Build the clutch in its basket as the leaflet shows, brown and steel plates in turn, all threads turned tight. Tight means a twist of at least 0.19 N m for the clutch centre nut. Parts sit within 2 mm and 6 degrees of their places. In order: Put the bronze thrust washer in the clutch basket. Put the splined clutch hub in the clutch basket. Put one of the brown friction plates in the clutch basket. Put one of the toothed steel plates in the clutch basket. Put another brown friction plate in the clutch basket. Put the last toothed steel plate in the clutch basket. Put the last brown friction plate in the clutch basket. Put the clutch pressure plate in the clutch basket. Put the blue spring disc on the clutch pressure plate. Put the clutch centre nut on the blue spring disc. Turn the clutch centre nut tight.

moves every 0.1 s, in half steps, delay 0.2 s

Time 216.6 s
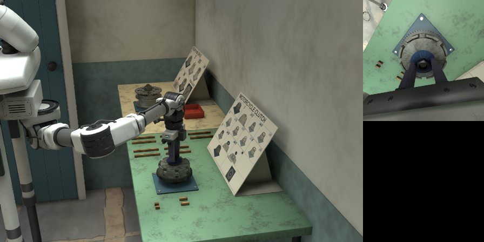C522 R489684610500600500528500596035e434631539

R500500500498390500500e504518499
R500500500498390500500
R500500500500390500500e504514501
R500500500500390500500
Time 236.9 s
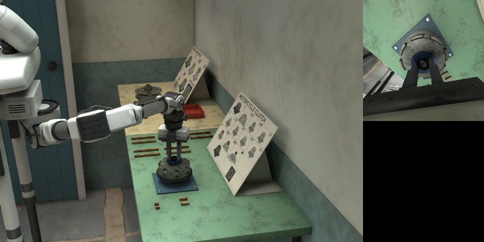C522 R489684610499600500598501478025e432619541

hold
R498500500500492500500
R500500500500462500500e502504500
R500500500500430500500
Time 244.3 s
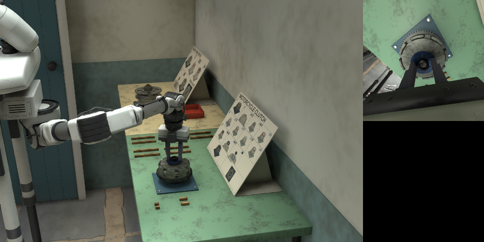C522 R489684610500600500598500481035e432620541

R500500500500494500500e498494502
R500500500500464500500e500502500
R500500500500432500500
R500500500500410500500
R500500500498398500500e507526495
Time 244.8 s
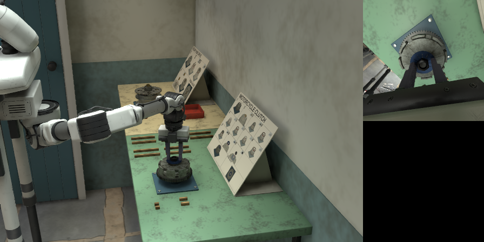C522 R489684610500600500600500493035e432620541

R500500500498402500500
R498500500500416502500e504516497
R500500500500450502500
hold
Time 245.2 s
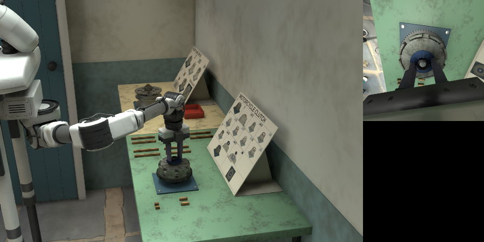C522 R489684610500600499580500560035e434626540

hold
R500500500500500500477
hold
hold
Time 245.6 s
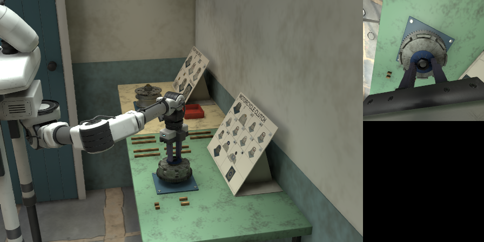C522 R489684611499600500565501576035e434627540

hold
R500500500500504498500
R500500500500524498500
R500500502500540500500
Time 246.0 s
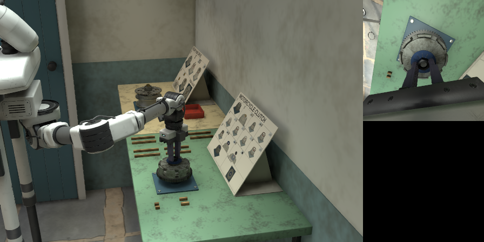C522 R489684610499600499565501576025e434627540

R502500502500530500500
hold
hold
R500500502502504500517
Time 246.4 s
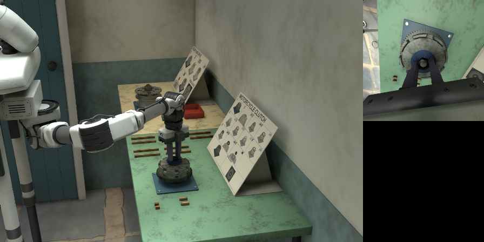C522 R489684610500600499578501563025e434626540

hold
hold
R502500502500502500500
hold
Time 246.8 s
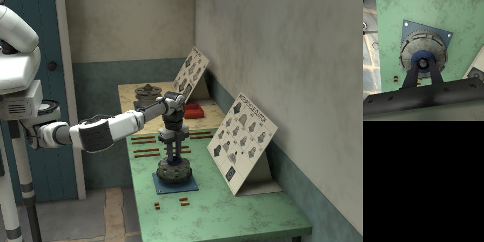C522 R489684610500600500578501562025e433626540

R500500500
R498496498
R498480500
R496460501500500500540
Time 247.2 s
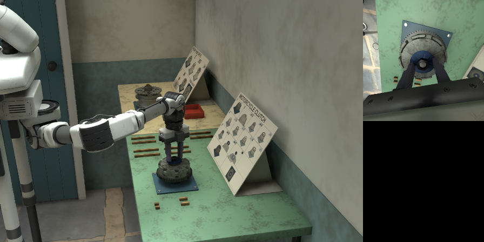C522 R489684610500600500579501561042e434626540

R481444497500500500540e483468496
R464436491500500500534e470462488
R444446488e461468479
R432462487
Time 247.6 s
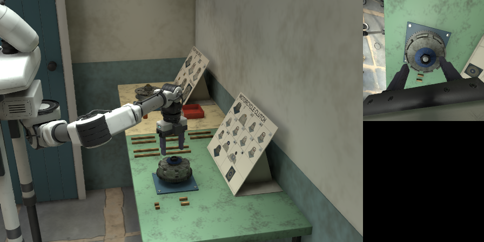C522 R487675610500600500579500561078e432623540

R440478488
R456490492
R477496495
hold
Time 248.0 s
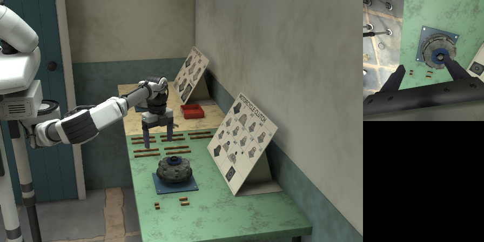C522 R474667607500600500579500561090e423617534

hold
hold
hold
hold
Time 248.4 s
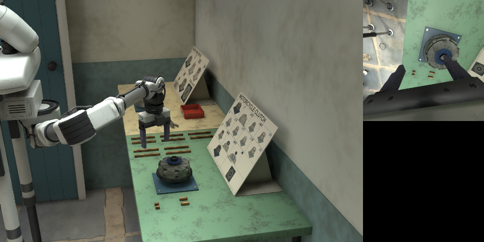C522 R472667607500600500579500561090e421617533

hold
hold
hold
hold
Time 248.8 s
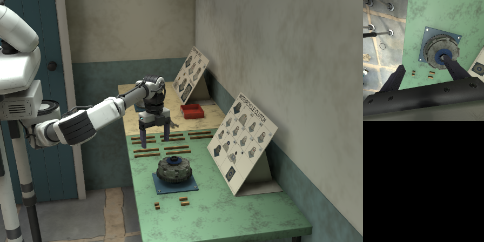C522 R472667607500600500579500561090e422617533

hold
hold
hold
hold
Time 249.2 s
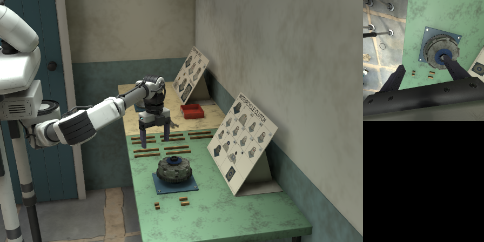C522 R472667607500600500579500561090e422617533

done
